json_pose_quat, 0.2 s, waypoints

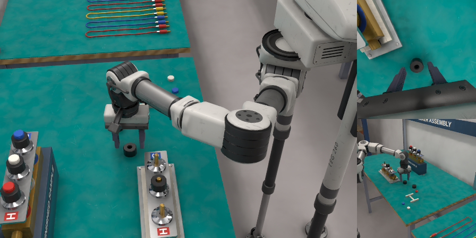R 650 -26 39, 0 0 -100, 96 -27 0, 56. Base. Camera 747 893 959, -18 -72 -67, -97 25 0
{"arm": {"position": [0.650, -0.026, 0.039], "rotation": [0.001, 0.796, 0.606, 0.000], "gripper": 0.056}, "base": [0.000, 0.000, 0.000]}

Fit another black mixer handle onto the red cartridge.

{"arm": {"position": [0.650, -0.026, 0.023], "rotation": [0.001, 0.796, 0.605, -0.001]}}
